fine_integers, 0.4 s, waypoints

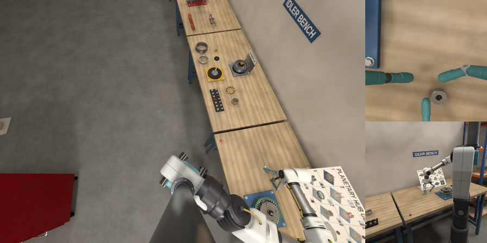R 401 -495 20, -1 0 -100, 91 42 -1, 45, tips 0 -29 167, 25 14 167, -25 14 167. Base. Camera 20 22 1123, 29 22 -93, 60 -80 -1
40099,-49540,2033,-16800,-26438,63,4523,0,-2929,16722,2500,1435,16733,-2516,1427,16705,0,0,0

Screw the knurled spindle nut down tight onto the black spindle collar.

45631,-49903,676,-14335,-27897,105,4561,0,-2935,16718,2496,1476,16729,-2543,1434,16715,8,-13,-1
